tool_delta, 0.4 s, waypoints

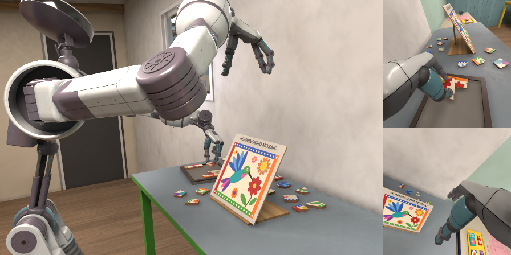R 179 -9 1054, 0 100 0, 97 0 24, 119, tips 21 -14 152, 30 130 154, 6 130 155. L 76 446 1639, -23 94 -26, -71 2 71, 15, tips 21 -35 153, 23 -86 155, 9 -56 79. Base. Camera 538, -1 16 99, 100 6 0

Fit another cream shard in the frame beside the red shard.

R500500500 L522518520483504545485t502480494i502519495m500500500 B500500500
